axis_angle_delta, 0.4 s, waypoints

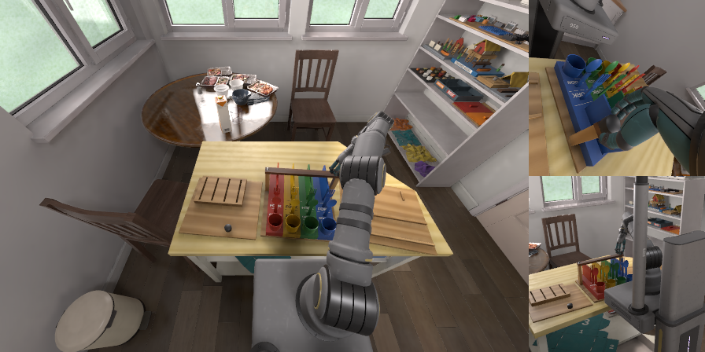R 499 -143 174, 0 0 -100, -40 92 0, 35, tips 13 15 104, 18 63 105, 3 63 105. Base. Head 0 52. Camera 16 158 751, 62 0 -78, 0 -100 0

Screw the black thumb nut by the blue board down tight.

position: 0.0 0.0 0.0; rotation: -0.07 0.01 -1.00 0.1; gripper: 1.9; thumb: 0.0 0.8 0.0; index: 0.0 -0.9 0.0; middle: 0.0 -1.0 0.0
base: 0.0 0.0 0.0
